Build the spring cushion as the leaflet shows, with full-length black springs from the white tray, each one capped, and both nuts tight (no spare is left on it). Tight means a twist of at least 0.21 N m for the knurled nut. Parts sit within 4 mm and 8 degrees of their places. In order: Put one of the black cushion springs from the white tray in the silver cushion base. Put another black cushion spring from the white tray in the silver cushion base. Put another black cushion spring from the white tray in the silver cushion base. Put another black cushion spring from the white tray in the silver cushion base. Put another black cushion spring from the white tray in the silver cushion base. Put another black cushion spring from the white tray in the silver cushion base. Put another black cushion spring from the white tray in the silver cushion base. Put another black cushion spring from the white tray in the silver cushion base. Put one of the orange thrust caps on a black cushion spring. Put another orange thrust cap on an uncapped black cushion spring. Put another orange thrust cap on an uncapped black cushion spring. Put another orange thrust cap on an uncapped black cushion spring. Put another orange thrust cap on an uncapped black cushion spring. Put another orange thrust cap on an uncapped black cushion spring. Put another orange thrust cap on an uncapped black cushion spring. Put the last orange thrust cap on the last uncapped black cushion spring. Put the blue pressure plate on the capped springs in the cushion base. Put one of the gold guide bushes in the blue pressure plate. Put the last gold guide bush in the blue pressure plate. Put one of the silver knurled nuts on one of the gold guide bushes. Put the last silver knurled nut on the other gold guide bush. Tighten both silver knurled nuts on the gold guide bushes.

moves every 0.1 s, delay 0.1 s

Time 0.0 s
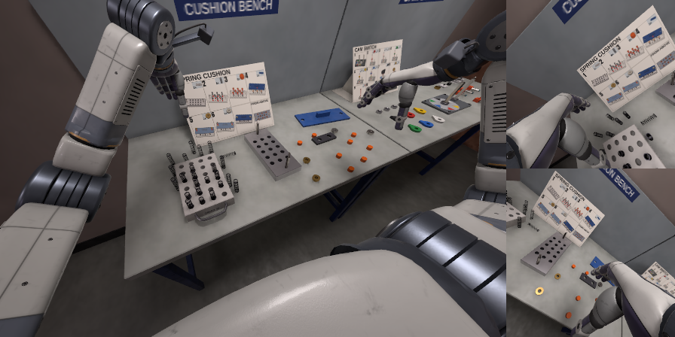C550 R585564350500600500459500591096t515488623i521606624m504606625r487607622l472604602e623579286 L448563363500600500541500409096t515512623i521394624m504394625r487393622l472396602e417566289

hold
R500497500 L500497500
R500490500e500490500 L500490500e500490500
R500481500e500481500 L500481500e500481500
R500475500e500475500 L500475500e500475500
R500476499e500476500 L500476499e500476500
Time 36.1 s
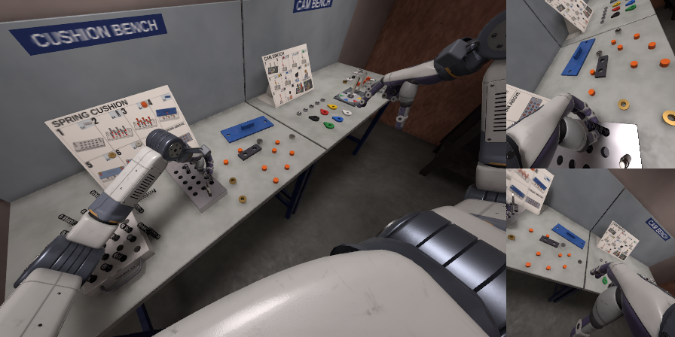C550 R585564350500600500459500591096t515488623i523606624m506606625r490541566l479539560e623579286 L455628351509599487476490403007t514465624i524441625m506444625r490457556l478458551e402600266

L503505495507501505500
L503504496507501504500
L503504496506500503500
L502504497505500503500
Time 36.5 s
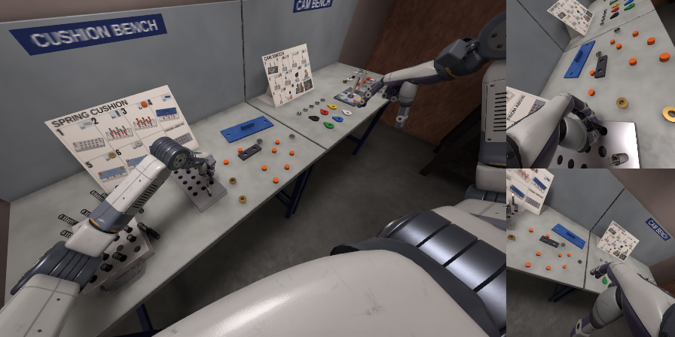C550 R585564350500600500459500591096t515488623i523606624m506606625r490541566l479539560e623579286 L456629349503600496476497403007t514465624i524441625m506444625r490457556l478458551e401602263

L501504498
L500504499
L500503500
hold
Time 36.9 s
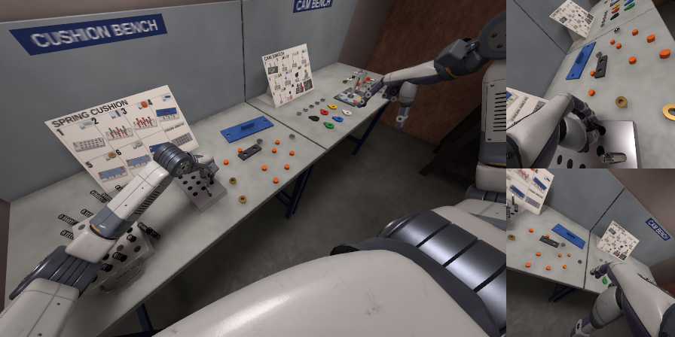C550 R585564350500600500459500591096t515488623i523606624m506606625r490541566l479539560e623579286 L456631349500600500476500403007t514465624i524441625m506444625r490457556l478458551e400603262

hold
L500501500t501493498i499505498m500502499
L500500500t500499500i500501500m500501500
Lt500502500i500498500m500498500
Lt500504500i500496500m500496500
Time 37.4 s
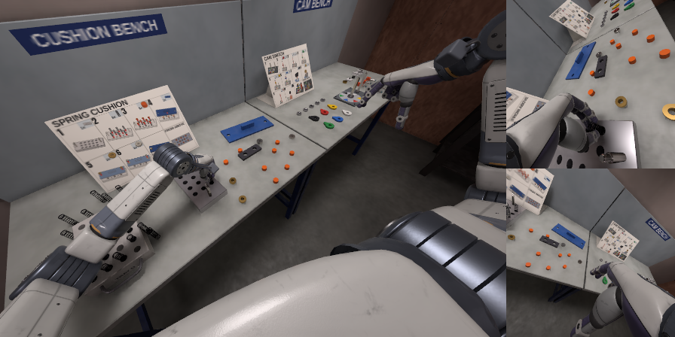C550 R585564350500600500459500591096t515488623i523606624m506606625r490541566l479539560e623579286 L456630348500600500476500403010t514467624i524440626m506443625r490457556l478458551e401603262

Lt500507500i500493500m500490500r500501501l500501501
Lt501507500i500493500m500490500r500502504
Lt501503500i500496500m500494500r500501503l501502505
L500498500r500501507l500501504
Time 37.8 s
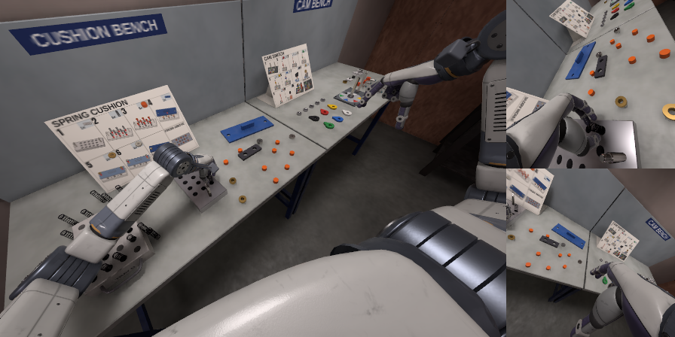C550 R585564350500600500459500591096t515488623i523606624m506606625r490541566l479539560e623579286 L456631348500600499476500403025t515474624i524433625m506433625r490459559l478460553e401603262

L497487497r500501505l500501503
L492473493r500501505l501502503e488488501
L480470483501499500500l501501503
L468475473500498500500
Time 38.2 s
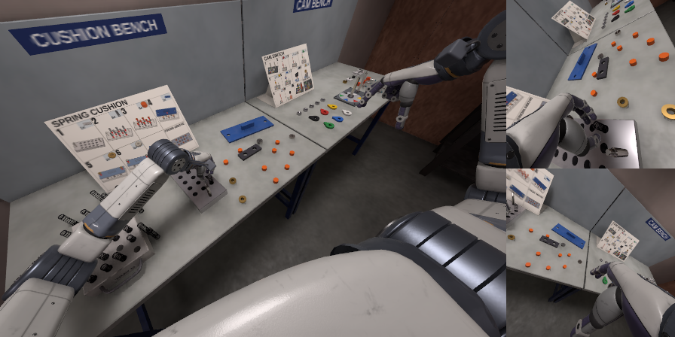C550 R585564350500600500459500591096t515488623i523606624m506606625r490541566l479539560e623579285 L453623346500600500476500403025t515473624i524433625m506433625r490460565l479462557e396600261

L459486465500497500500
L457492462500497500500l500500501
L457496462500497500500
L457497462499497500500
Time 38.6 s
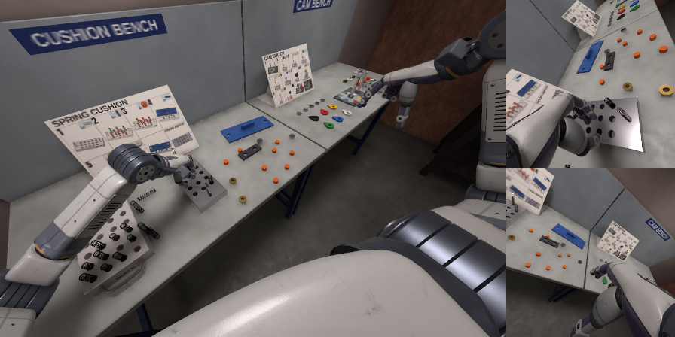C550 R585563350500600500459500591096t515488623i523606624m506606625r490541566l479539560e623579286 L438619332500600501480501402025t515473624i524433625m506433625r490460566l479462559e384599247

L457498462499497500500
L457500462499497500500
L456500462499497500500
L456501462499497500500
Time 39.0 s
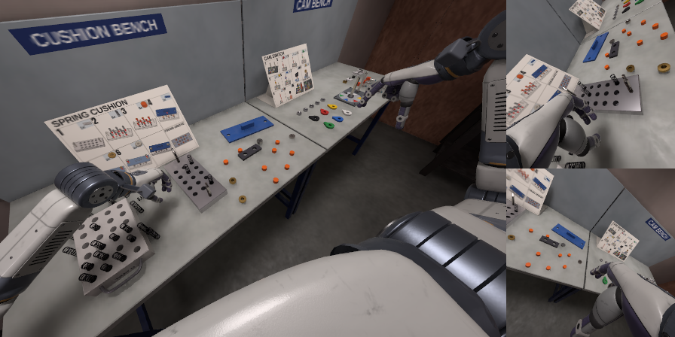C550 R585563350500600500459500591096t515488623i523606624m506606625r490541566l479539560e623579286 L421618318500600500484500401025t515473624i524433625m506433625r490460566l479462559e374596228

L457502462500497500500e479476443
L458503463500497500500e483473443
L462503467500497500500e487471449
L468504472500497500500
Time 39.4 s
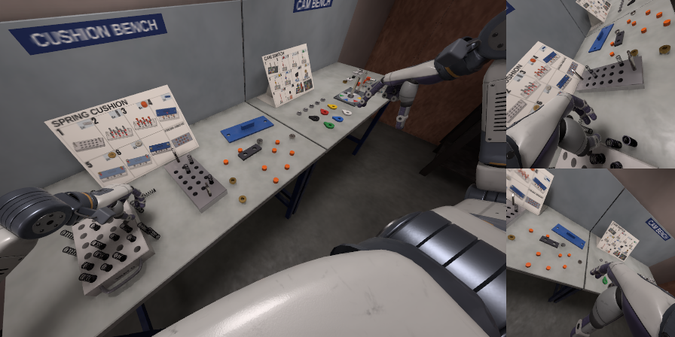C550 R585563350500600500459500591096t515488623i523606624m506606625r490541566l479539560e623579286 L406619304500600500488500401025t515473624i524433625m506433625r490460566l479462559e367587207

L478507481
L487509489
L494508495l500499501
hold
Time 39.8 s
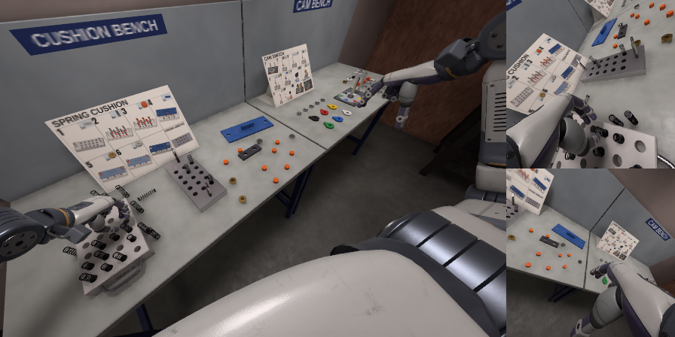C550 R585564350500600500459500591096t515488623i523606624m506606625r490541566l479539560e623579286 L399622299500600501489501401025t515473624i524433625m506433625r490460566l479461559e366581198

hold
hold
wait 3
L500505500
L500510500
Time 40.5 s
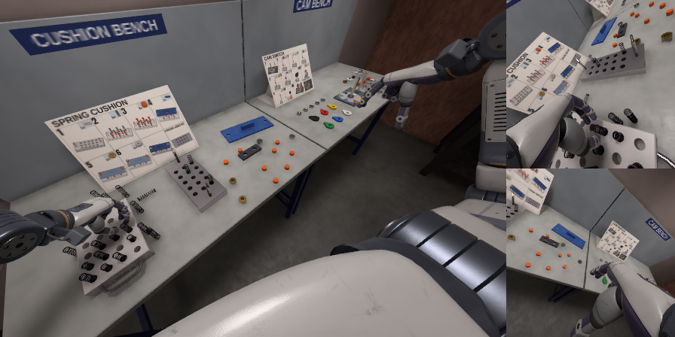C550 R585564350500600500459500591096t515488623i523606624m506606625r490541566l479539560e623579286 L399623299500600501489501401025t515473624i524433625m506433625r490460566l478461560e366581198

L500513499
L500512500t500496500i500505500m501504500
L500509500
L500507500t500496500i500505500m500504500
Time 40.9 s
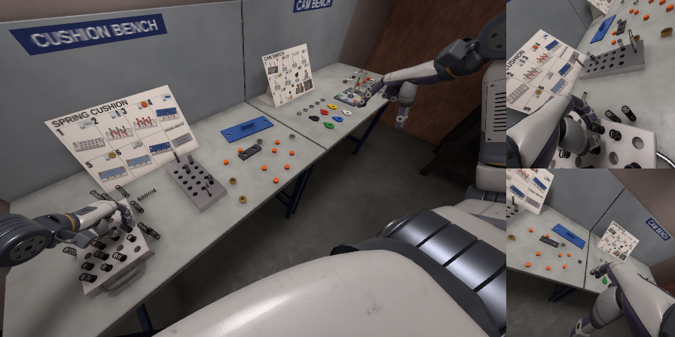C550 R585564350500600500459500591096t515488623i523606624m506606625r490541566l479539560e623579286 L399627299500600500489500401019t515470624i524437625m507436625r490460566l478461560e366583197

Lt500497500i500505500m500504500
Lt500497500i500505500m500504500
Lt500497500i500505500m500504500
L500500500499499500500t500501500i500506500m500505500
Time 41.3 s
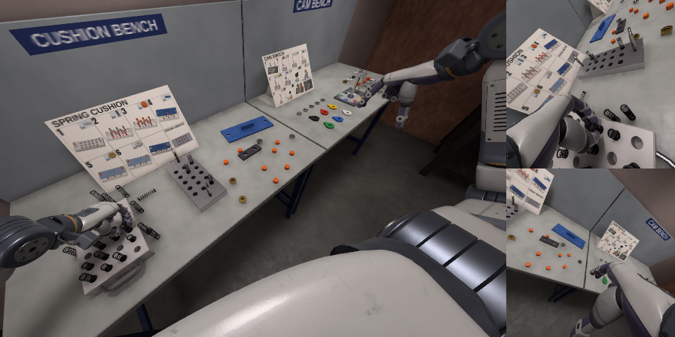C550 R585564350500600500459500591096t515488623i523606624m506606625r490541566l479539560e623579286 L399628299500600501489501401012t515468624i524442626m506440625r490460566l478461560e366583197

Lt500498500i499502500m500501500
Lt501492498i499503499m500502499r500500499l500500498
Lt502485496i499504498m499503498r500500497
Lt502485495i499506497m499505497l501500497
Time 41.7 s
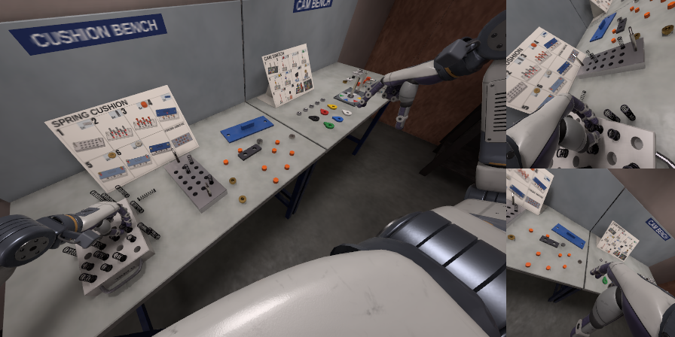C550 R585564350500600500459500591096t515488623i523606624m506606625r490541566l479539560e623579286 L399628298500600500490500400009t515466624i524443626m506441625r490460564l478461558e366583197

Lt501485496i498509497m500507497r500500497
L500490500t501487496m500507497r500500497l501499498
L500472501r500500497l501500498
L503456506r500500497l500500498
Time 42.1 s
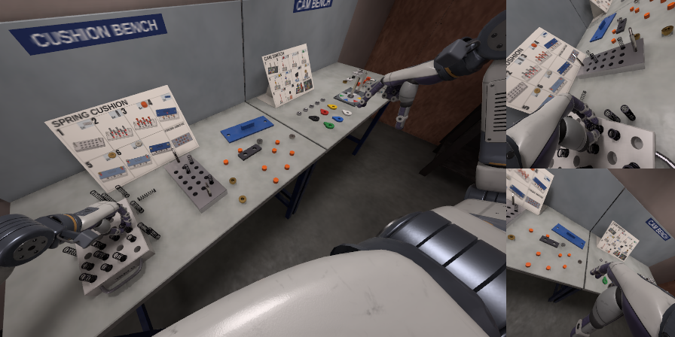C550 R585564350500600500459500591096t515488623i523606624m506606625r490541566l479539560e623579286 L399624299500600500490500400008t515465624i524443626m506442625r490460561l479460556e366582198

L510452515499501499500
L519463528498501498500r500499497l500500498
L528481542497500497500
L533498551496500497500l500499498
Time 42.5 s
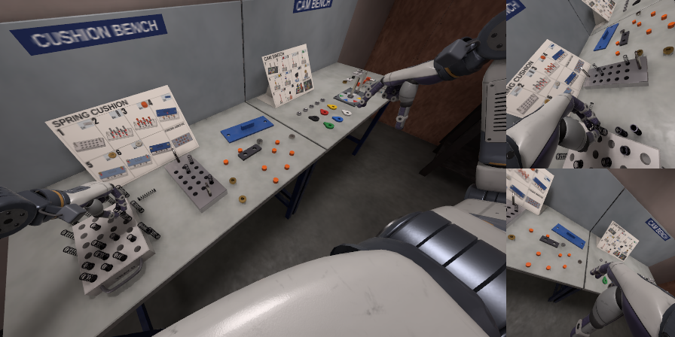C550 R585563350500600500459500591096t515488623i523606624m506606625r490541566l479539560e623579286 L405610308502600498490498401008t515465624i524443626m506442625r491459558l479460553e366586214

L536506554496500497500
L536509553496500497500r499499499l500499499
L536511553496500497500
L535512553497500497500
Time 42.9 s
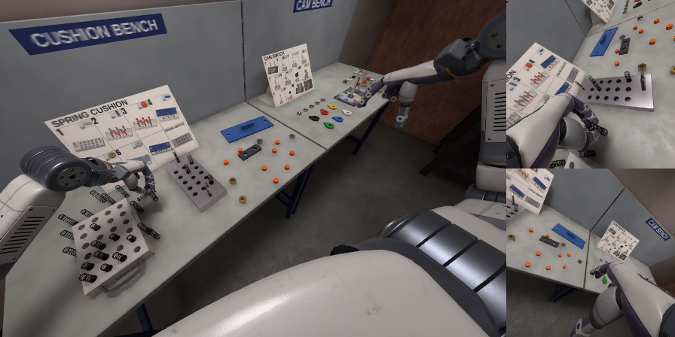C550 R585563350500600500459500591096t515488623i523606624m506606625r490541566l479539560e623579286 L419613328507599492489493401008t515465624i524443626m506442625r490459557l478459552e376593239

L535513553497500497500r500498499l500499499
L535513553497500497500
L535513552497500497500
L533514549497500497500
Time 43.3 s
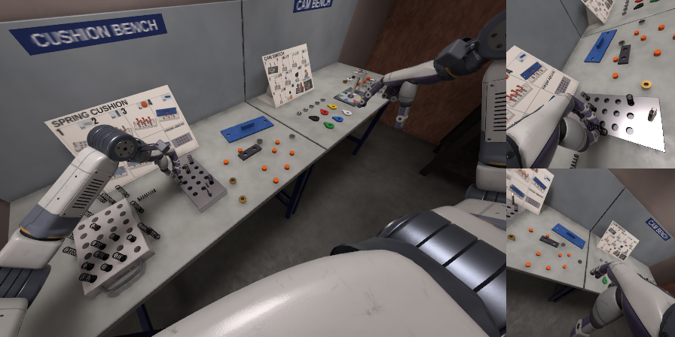C550 R585564350500600500459500591096t515488623i523606624m506606625r490541566l479539560e623579286 L433618347511598486489488401008t515465624i524443626m506442625r490457556l478458551e389594259

L530514545498499497500e534493538
L523513536498499498500
L515510524
L507508513
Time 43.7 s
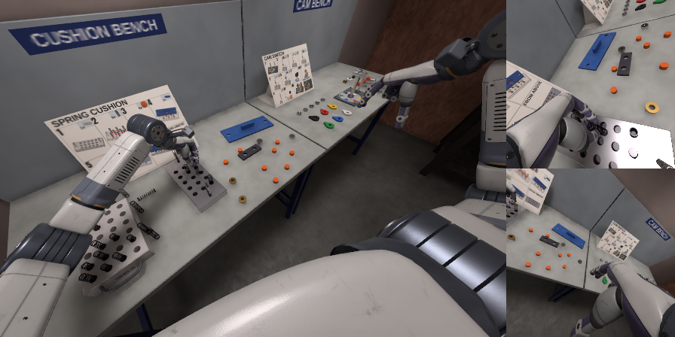C550 R585564350500600500459500591096t515488623i523606624m506606625r490541566l479539560e623578285 L442622361514598483489484402008t515465624i524443626m506442625r490457556l478458551e401591272

L502504505
hold
hold
hold
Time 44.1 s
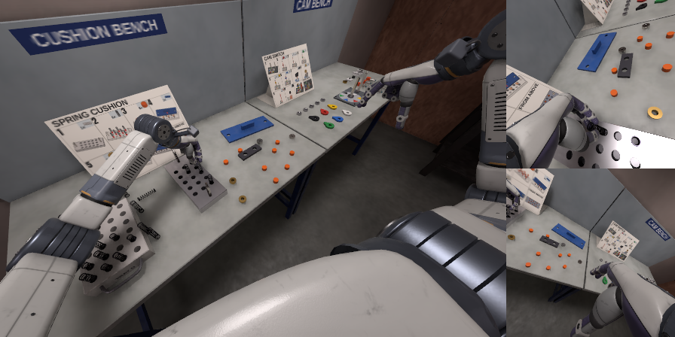C550 R585563350500600500459500591096t515488623i523606624m506606625r490541566l479539560e623579286 L443623363514598483489485402008t515465624i524443626m506442625r490457556l478458551e402591272

hold
L500500500
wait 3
L500502500
L500503501
L498504503
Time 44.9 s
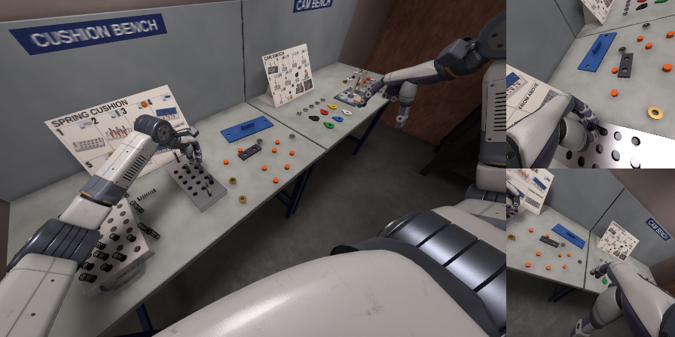C550 R585563350500600500459500591096t515488623i523606624m506606625r490541566l479539560e623579286 L443624363514598483489485402008t515465624i524443626m506442625r490457556l478458551e402591272

L497503504
L497503504
L497502504
L497502504
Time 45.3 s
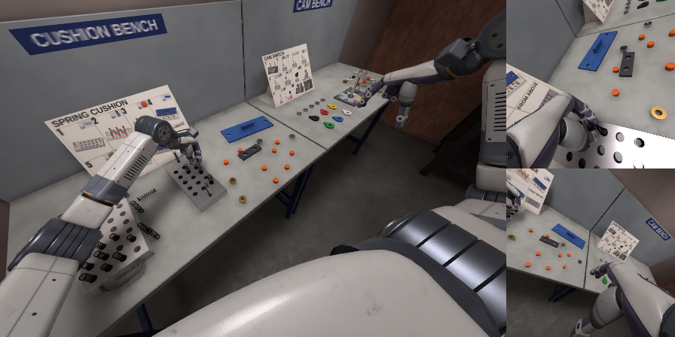C550 R585563350500600500459500591096t515488623i523606624m506606625r490541566l479539560e623579286 L442625364514598483489485402008t515465624i524443626m506442625r490457556l478458551e403591273

L498503502
L501504500501500501500
L502505497503500502500
L503505496504500503500
